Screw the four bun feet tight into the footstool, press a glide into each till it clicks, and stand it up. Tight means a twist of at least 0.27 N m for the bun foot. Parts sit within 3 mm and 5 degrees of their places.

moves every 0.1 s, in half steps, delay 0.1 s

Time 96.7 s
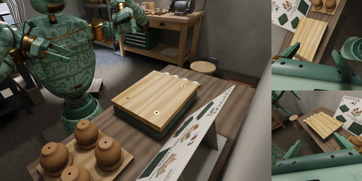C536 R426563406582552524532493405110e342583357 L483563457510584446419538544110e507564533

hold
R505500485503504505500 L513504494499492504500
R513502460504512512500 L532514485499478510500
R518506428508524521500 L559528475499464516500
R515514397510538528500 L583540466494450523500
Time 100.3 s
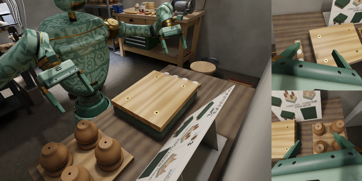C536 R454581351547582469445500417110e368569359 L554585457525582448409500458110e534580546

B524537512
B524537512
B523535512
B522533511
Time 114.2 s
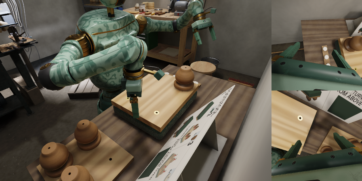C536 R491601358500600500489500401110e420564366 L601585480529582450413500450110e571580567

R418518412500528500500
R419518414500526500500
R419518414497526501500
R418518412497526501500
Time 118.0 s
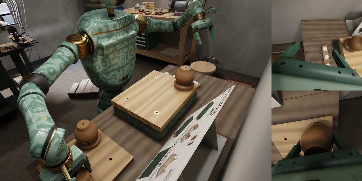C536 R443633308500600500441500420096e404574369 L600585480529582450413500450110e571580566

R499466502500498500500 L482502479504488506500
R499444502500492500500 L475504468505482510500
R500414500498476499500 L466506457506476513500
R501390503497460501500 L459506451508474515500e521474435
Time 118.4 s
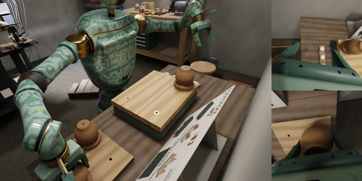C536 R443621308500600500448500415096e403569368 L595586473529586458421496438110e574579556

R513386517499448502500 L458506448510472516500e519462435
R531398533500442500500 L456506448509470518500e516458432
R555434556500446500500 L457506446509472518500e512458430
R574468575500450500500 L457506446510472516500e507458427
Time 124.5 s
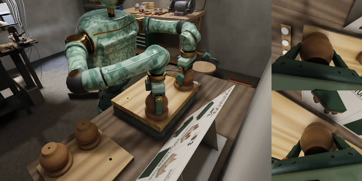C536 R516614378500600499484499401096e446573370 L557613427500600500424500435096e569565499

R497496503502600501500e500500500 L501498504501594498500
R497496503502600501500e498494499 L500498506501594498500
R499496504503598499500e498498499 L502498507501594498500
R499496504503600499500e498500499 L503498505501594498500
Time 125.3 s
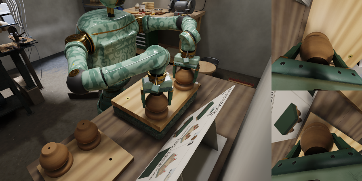C536 R516614377499600500401499512096e446573370 L556614427499600500425499567096e568558499

R501496504501600498500e496500499 L505498504499594497500
R503496505500600500500e498498499 L507498504499594497500
R503496505500598500500 L508498503499594497500
R503496503500598500500e500502500 L508498503499594497500
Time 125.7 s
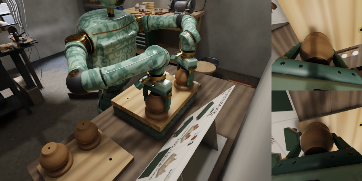C536 R515614378500600500437500578096e446573370 L556614428499600500488499599096e568555499

R503496503500598500500 L508498503499594497500
R503496503500574500500 L506498500498570499500
R505496504501532498500 L506498500498530499500
R505496504501506498500
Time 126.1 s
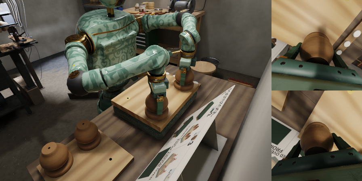C536 R515614378499600500493500600096e446575370 L556614428499600501543500590096e568553499

L506498500498502499500
hold
R501498503500500500500 L501500503500500500500
hold
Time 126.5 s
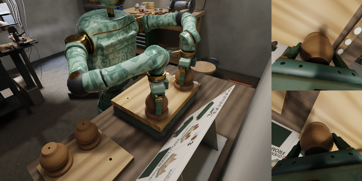C536 R515614378500600500494500600096e446575370 L556614428499600501544500590096e568553499

hold
hold
hold
R499496502500500500500 L499500502
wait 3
R499498502500500500514 L499500502500500500514
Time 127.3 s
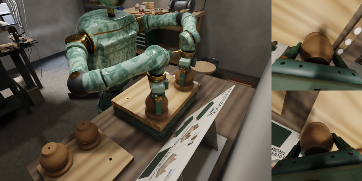C536 R515614378500600500495500600096e446575370 L556614428499600501544500590096e568553499

hold
hold
R500500500 L500498500
R500500500500484500500 L500498500498486499500
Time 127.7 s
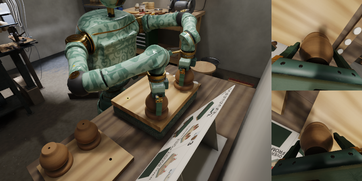C536 R516614378500600500495500600110e446575370 L556614428499600501544499590110e568553499

R501500503501444498500 L503496499498446499500
R503498503501408498500 L504496499500408500500
R502498501498394499500 L502498501500394500500
R498498499498394499500 L500500500500392500500
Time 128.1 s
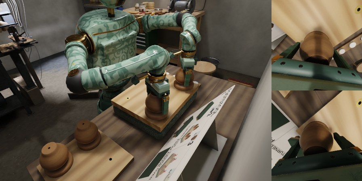C536 R516614378500600500448500585110e446572370 L557613428499600500497500600110e568554499

R497498501500394500500 L499498502500392500500
R499498502500394500500 L499498502500392500500
R499498502498394499500 L499500502500394500500e504522501
R498498499498394499500 L499500502500392500500
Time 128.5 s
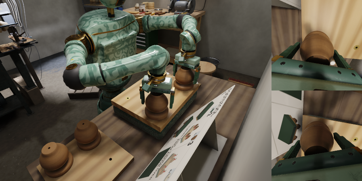C536 R516614378500600500402500520110e445567369 L557613428499600500424499565110e568557500

R498498499500394500500 L497498501500392500500
R499498502500394500500 L497498501500392500500
R499498502501394498500 L500498500500394500500
R499500502501394498500 L499500502500392500500
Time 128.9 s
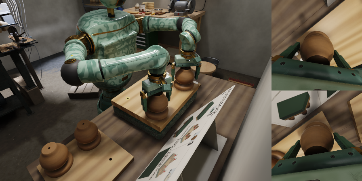C536 R516614378500600500425500434110e444562369 L557613428499600500402499478110e569562500

R498500499498394499500 L499500502501392498500e499524497
R498498499498394499500 L499500502500392500500
R499498502500394500500 L497500501500394500500
R499498502500394500500 L497500501502392501500
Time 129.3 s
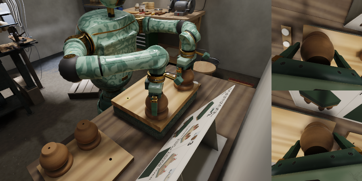C536 R516614378500600500497500400110e444558370 L557613428500600500450500414110e569567499

R497498501501394498500 L498498499502392501500
R497498501499394497500 L500498500500392500500
R500498500498394499500 L497500501500392500500
R500498500500394500500 L497500501500394500500e499508497
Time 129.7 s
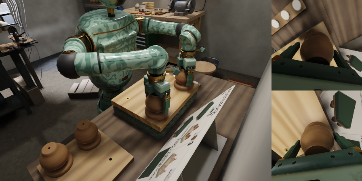C536 R516614378500600500570500429110e444554370 L557613428500600500530501405110e568571499

R499500502500394500500 L497500501501394498500
R497498501500392500500 L499498502502392501500e500498500
R497498501498392499500 L497498501500392500500e500494500
R500498500498394499500 L499498502500392500500
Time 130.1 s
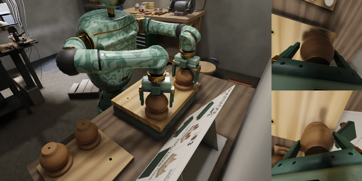C536 R516614378500600500600500503110e444551370 L557613428500600501590501457110e568571498

R500498500500394500500 L497500501500392500500e499512497
R499500502500408500500 L500500500500406500500
R499500502500448500500 L500498500500448500500
R497498501500484500500
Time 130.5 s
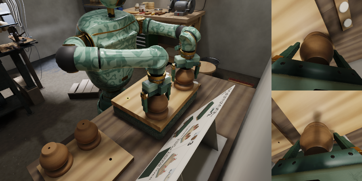C536 R516614378500600500579500562110e444550371 L557613428499600501598500520110e568573498

hold
L499500502500500500500
hold
hold
R500498500500500500460 L497498501500500500460
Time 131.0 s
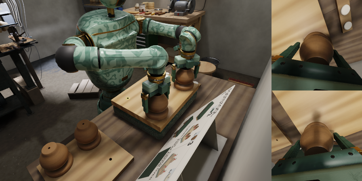C536 R516614378500600500578500562110e444550371 L557614428499600501598500521110e568573498

R500498500500500500460 L498498499500500500460
R499500502500500500490 L500498500500500500490
R499500502500500500490 L500498500500500500490
R499500502500514500490 L500498500500514500490
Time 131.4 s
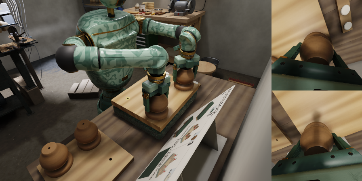C536 R516614378500600500578500562097e444550371 L557613428499600501598501521096e568573498

R499500502500554500500 L500498500500556500500
R499500502500590500500 L500498500500592500500
R497500501502604501500 L498498499500606500500
R497500501502606501500 L498498499500608500500
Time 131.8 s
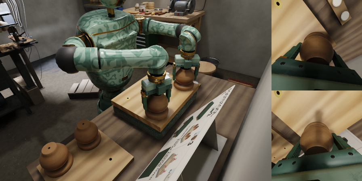C536 R516614378500600500596500529097e444551371 L557614428500600501598501482096e568571498

R497500501502606501500 L497498501500608500500
R497500501502606501500 L496498501500608500500
R497500501501606503500 L496498501500606500500
R497500501501608503500 L496498501500608500500
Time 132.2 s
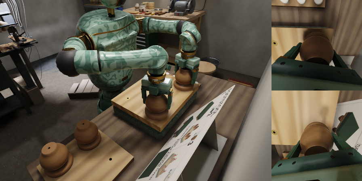C536 R516614378501600500581499441097e444554370 L557614428500600501544501410096e569564499

R497500501502608501500 L495498503500608500500
R497500501502606501500e501522498 L495498503500608500500
R497498501504606501500 L494498504500608500500e501488504
R497498501504606501500 L494498504498606499500
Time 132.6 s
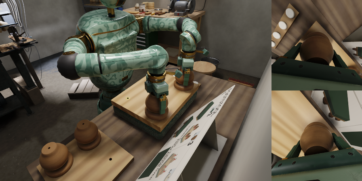C536 R516614378500600499512499401097e444558369 L557614428500600501464501407096e568560499

R497498501504606501500 L494498504498608499500
R497498501504606499500 L494498504500608500500
R497498501503608499500 L496498507500608500500
R497498503503606497500 L496498507500606500500
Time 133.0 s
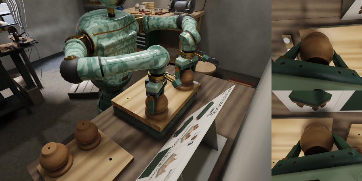C536 R516614378499600499436498423097e445561369 L557614427500600500407500464096e568556499

R497498503503606497500 L497498508500606500500
R497498503503608497500 L497498508500608500500
R497498503501606496500 L497498508500608500500
R499498502501606496500 L499498508500608500500
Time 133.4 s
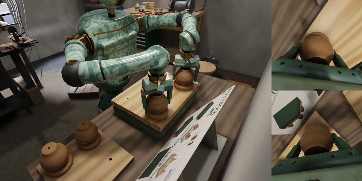C536 R516614378498600500400498495097e445565369 L557614427500600500410500544096e568553499

R499498502501606496500 L500498506500606500500
R499498502499606497500 L500498506500606500500
R499498502499606497500 L503498505500606500500
R499498502499606497500 L503498505501606498500
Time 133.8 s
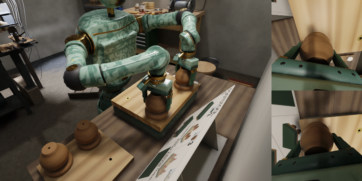C536 R516614378499600500428499569097e445570370 L556614428499600500471500596096e567550499

R499498502498606499500e503530503 L503498505501608498500e500496500
R499498502498594499500 L503498503499594497500
R499498502498552499500 L503496503498552499500
L502496501498516499500
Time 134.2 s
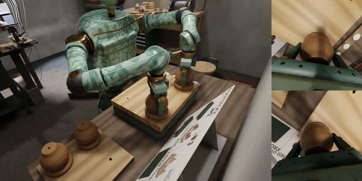C536 R516614378499600500487499599097e446574370 L556614428499600501538500593096e567550499

R499498502498502499500
hold
hold
R500498500498500499514 L502496501498498499514
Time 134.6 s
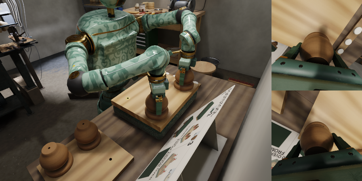C536 R516614378500600500494500600097e446575370 L556614428499600501545500589096e567549499

hold
hold
L499500502500500500500
R499498502500486500500 L499500502500486500500
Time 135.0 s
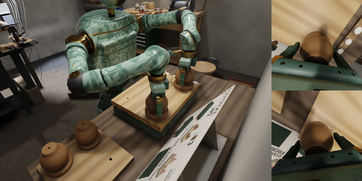C536 R516614378500600500494500600110e446574370 L557614428499600500544501590110e567549500

R499498502500446500500 L499500502500444500500
R497500501500410500500 L500498500500408500500
R498500499500394500500 L498498499500394500500
R500498500500392500500 L497498501500392500500
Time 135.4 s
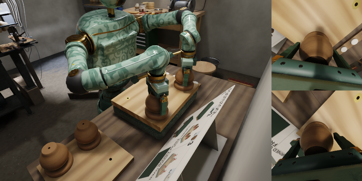C536 R516614378500600500448500585110e445571369 L557614428499600500497500600110e567551500

R499498502499394497500 L499500502500392500500
R499498502499394497500 L500500500500392500500
R499498502500394500500 L500498500500392500500
R500498500500394500500 L499498502500394500500
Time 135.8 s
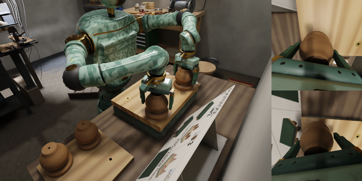C536 R516614378500600500402500520110e444566369 L557614428499600500424500565110e568553500

R499498502498394499500 L499500502500392500500
R497498501498394499500 L497500501500392500500
R498498499498394499500 L499498502500392500500e503520499
R500498500501394498500 L499498502500392500500
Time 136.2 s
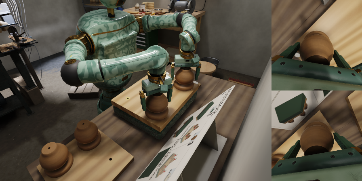C536 R516614378499600500413499451110e444562369 L557614428500600500400500499110e568555500

R499498502500394500500 L500500500500392500500
R498498499500394500500 L500500500500392500500
R500500500500394500500 L497498501500392500500
R499498502499394497500 L497498501500392500500
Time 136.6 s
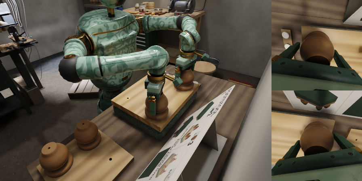C536 R516614378499600500486500401110e444557370 L557614428500600500441500419110e569560500

R499498502499392497500 L499500502500392500500
R498498499500394500500 L499500502502394501500
R500500500500394500500 L499498502500392500500
R499498502500394500500 L497500501500392500500
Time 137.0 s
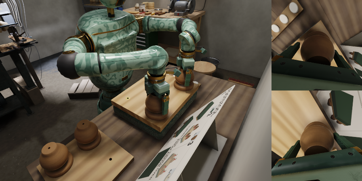C536 R516614378500600500554500416110e444555370 L557614428500600501509501400110e569562499

R497498501498392499500 L499500502502392501500e497528495
R499498502498394499500 L499498502502394501500
R499500502500394500500 L498500499500392500500
R500498500500394500500 L497500501500392500500
